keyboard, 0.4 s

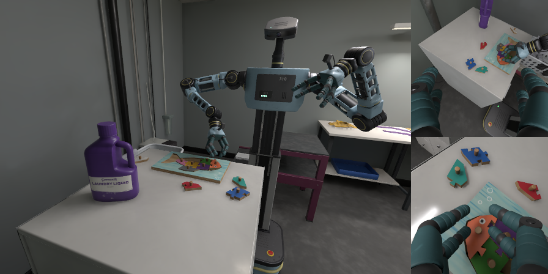R 70 378 851, 10 75 -66, -93 -17 -33, 25, tips 19 -21 131, 19 21 131, -19 21 131, -19 -21 131. L 384 82 729, -76 64 -12, -23 -10 97, 112, tips 19 66 131, 19 -66 131, -19 -66 131, -19 66 131. Base. Camera 464, 1 33 95, 100 -2 0

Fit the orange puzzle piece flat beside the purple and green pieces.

R> a1 f1 s2 i4 e14 j5 x1
